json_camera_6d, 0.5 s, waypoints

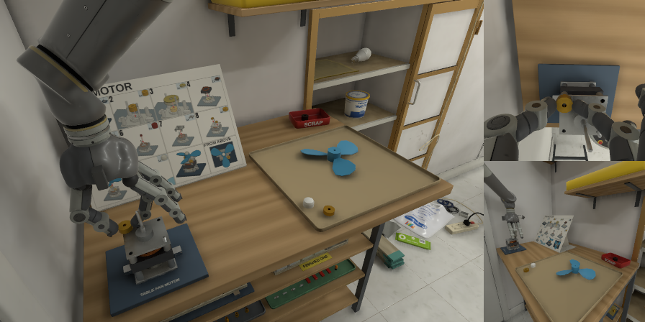R -218 111 541, 5 84 55, 92 -25 30, 21, tips 0 -23 175, 30 104 172, 0 21 177, -30 98 174. Base. Camera 488, -5 -84 -55
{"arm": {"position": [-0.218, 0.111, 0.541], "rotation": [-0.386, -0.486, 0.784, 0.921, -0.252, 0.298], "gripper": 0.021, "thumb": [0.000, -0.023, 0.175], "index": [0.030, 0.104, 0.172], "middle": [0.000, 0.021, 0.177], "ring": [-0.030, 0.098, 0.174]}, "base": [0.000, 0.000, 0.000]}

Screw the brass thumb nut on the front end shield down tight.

{"arm": {"position": [-0.218, 0.110, 0.541], "rotation": [-0.965, -0.097, 0.243, 0.257, -0.540, 0.801], "gripper": 0.024, "thumb": [0.000, -0.025, 0.175], "index": [0.030, 0.104, 0.172], "middle": [0.000, 0.022, 0.177], "ring": [-0.030, 0.101, 0.173]}, "base": [0.000, 0.000, 0.000]}
